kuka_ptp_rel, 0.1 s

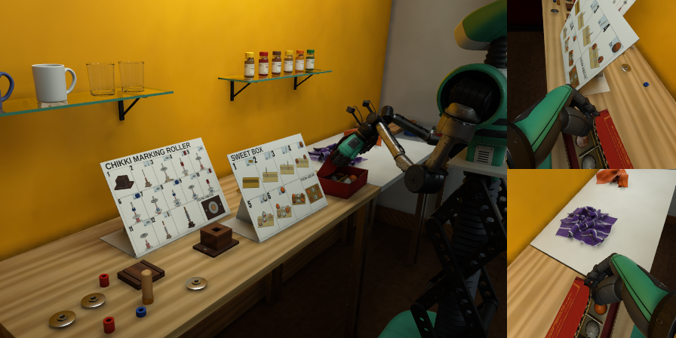R joints 17 13 -30 109 -9 -92 123, 517 -112 158, 54 42 -73, 24 -91 -35, 0, tips 14 39 124, 23 52 125, 3 54 124, -12 53 121, -28 50 110. L joints 14 3 -31 108 -26 -100 131, 495 104 160, 64 -26 -72, -1 -94 33, 0, tips 14 -38 124, 21 -50 125, 4 -52 124, -13 -52 121, -28 -49 109. Torso joints 402. Base. Camera -255 1602 660, 58 -75 -32, -78 -62 3

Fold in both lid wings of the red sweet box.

L: SET_index({index_x -0.1, index_y 1.2, index_z -0.9})
